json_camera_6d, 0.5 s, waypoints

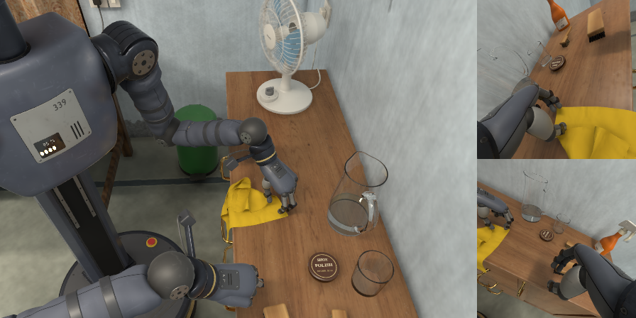R -4 255 753, -1 46 89, 100 -3 3, 24, tips 15 27 124, 24 67 125, 6 67 125, -10 40 66, -21 39 59. L 104 123 1006, 0 68 73, -74 -49 47, 29, tips 15 -25 125, 24 -69 126, 6 -69 125, -10 -40 66, -21 -39 59. Camera 859, 0 -68 -74
{"right": {"position": [-0.004, 0.255, 0.753], "rotation": [-0.042, -0.887, 0.460, 0.999, -0.032, 0.030], "gripper": 0.024, "thumb": [0.015, 0.027, 0.124], "index": [0.024, 0.067, 0.125], "middle": [0.006, 0.067, 0.125], "ring": [-0.010, 0.040, 0.066], "little": [-0.021, 0.039, 0.059]}, "left": {"position": [0.104, 0.123, 1.006], "rotation": [-0.677, 0.539, -0.501, -0.736, -0.492, 0.465], "gripper": 0.029, "thumb": [0.015, -0.025, 0.125], "index": [0.024, -0.069, 0.126], "middle": [0.006, -0.069, 0.125], "ring": [-0.010, -0.040, 0.066], "little": [-0.021, -0.039, 0.059]}}

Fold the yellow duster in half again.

{"right": {"position": [-0.004, 0.255, 0.754], "rotation": [-0.042, -0.887, 0.460, 0.999, -0.032, 0.031], "gripper": 0.025, "thumb": [0.015, 0.027, 0.124], "index": [0.024, 0.067, 0.125], "middle": [0.006, 0.067, 0.125], "ring": [-0.010, 0.040, 0.066], "little": [-0.021, 0.039, 0.059]}, "left": {"position": [0.104, 0.141, 1.023], "rotation": [-0.647, 0.562, -0.516, -0.762, -0.466, 0.449], "gripper": 0.030, "thumb": [0.015, -0.025, 0.124], "index": [0.025, -0.069, 0.126], "middle": [0.006, -0.069, 0.125], "ring": [-0.010, -0.040, 0.066], "little": [-0.021, -0.039, 0.059]}}
